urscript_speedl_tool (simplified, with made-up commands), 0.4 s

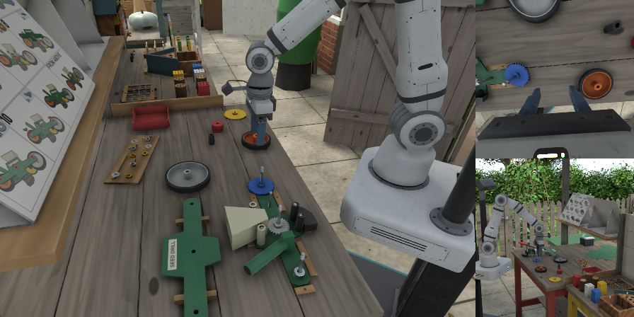R 57 463 782, 0 100 -1, -21 1 98, 57. Base. Camera 568, 0 57 82, 100 0 0

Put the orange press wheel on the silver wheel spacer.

speedl(in_tool([-0.058, 0.216, 0.013, 0.00, 0.00, 0.00]), a=5)
rq_move(146)
set_base([0.000, 0.000, 0.000])
